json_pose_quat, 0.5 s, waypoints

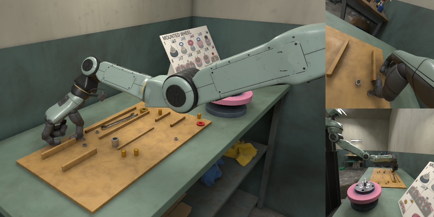R 731 363 8, 1 2 -100, 10 100 2, 13, tips 22 33 129, 23 79 130, 8 52 90, -13 48 80. Base. Camera -116 556 493, 75 -52 -41, -57 -83 0
{"arm": {"position": [0.731, 0.363, 0.008], "rotation": [0.004, 0.048, 0.999, 0.012], "gripper": 0.013, "thumb": [0.022, 0.033, 0.129], "index": [0.023, 0.079, 0.130], "middle": [0.008, 0.052, 0.090], "ring": [-0.013, 0.048, 0.080]}, "base": [0.000, 0.000, 0.000]}

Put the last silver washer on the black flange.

{"arm": {"position": [0.731, 0.363, 0.006], "gripper": 0.005, "thumb": [0.022, 0.038, 0.129], "index": [0.023, 0.073, 0.130], "middle": [0.008, 0.052, 0.089]}}
